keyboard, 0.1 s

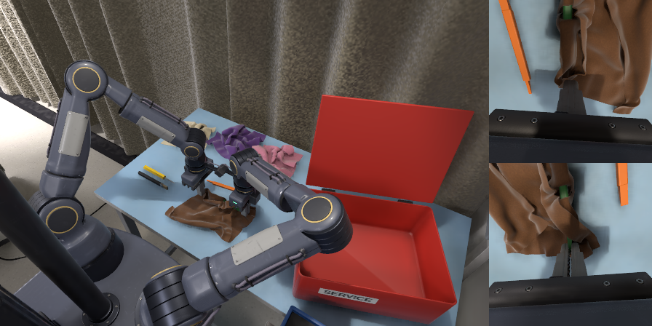R 3 832 591, 0 100 -1, 54 0 84, 3. L -149 833 674, 0 100 0, -54 0 -84, 0. Base. Camera 868, 0 72 70, 100 0 0

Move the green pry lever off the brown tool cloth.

R> x2 L> d2 f2 s1 z3
